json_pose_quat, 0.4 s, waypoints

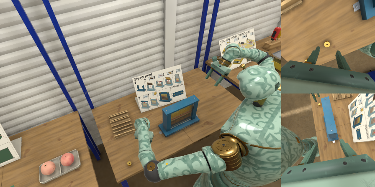R 381 -196 366, 17 50 -85, 95 -33 0, 74. L 506 316 93, -2 -1 -100, -87 -50 2, 52. Base. Camera 34 685 1139, 56 -45 -70, -70 -71 -9
{"right": {"position": [0.381, -0.196, 0.366], "rotation": [0.160, -0.784, -0.558, -0.222], "gripper": 0.074}, "left": {"position": [0.506, 0.316, 0.093], "rotation": [0.007, 0.866, -0.500, -0.005], "gripper": 0.052}, "base": [0.000, 0.000, 0.000]}

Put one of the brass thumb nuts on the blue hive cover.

{"right": {"rotation": [0.160, -0.783, -0.558, -0.222]}, "left": {"position": [0.506, 0.321, 0.010]}}
